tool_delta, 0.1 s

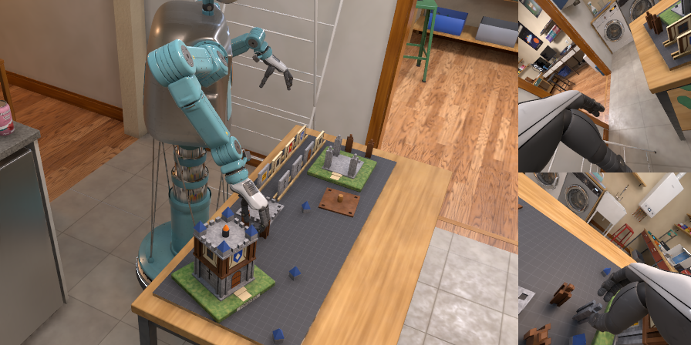R 55 959 1124, -1 100 0, 73 0 -68, 32, tips 15 23 124, 24 70 125, 6 70 125. L 140 952 2007, -4 100 0, -99 -4 -10, 96, tips 15 12 123, 21 -106 124, 4 -106 125. Base. Camera 1059, 4 57 82, 100 -7 0

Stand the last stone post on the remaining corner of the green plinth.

R500500520500500500501t499501500i501500500m500500500 L500500500 B500500500
